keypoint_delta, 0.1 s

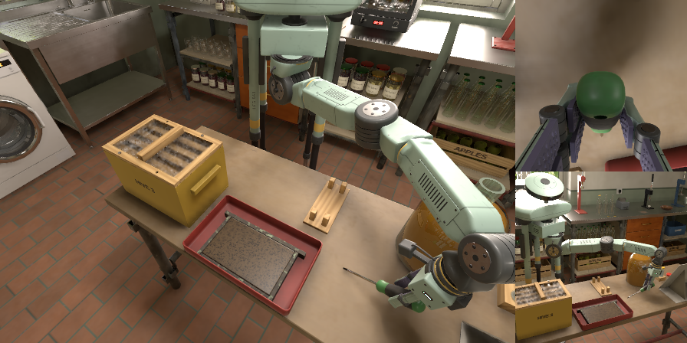R 305 594 216, -12 98 16, -78 0 -63, 31. Base. Camera 686, -1 71 71, 100 1 0

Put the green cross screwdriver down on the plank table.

R502526496499502473525502494 B500500500
